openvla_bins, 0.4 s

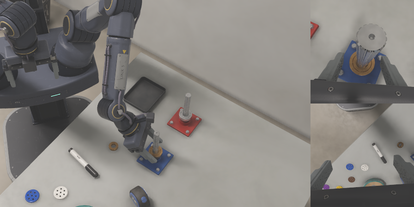R -340 -72 1286, -3 59 81, 96 -20 18, 110. L 0 150 1475, 58 60 56, -25 78 -58, 65. Camera 2159, 3 -59 -81

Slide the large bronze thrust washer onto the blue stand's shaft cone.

128 128 128 128 128 128 255 120 112 109 128 128 128 151
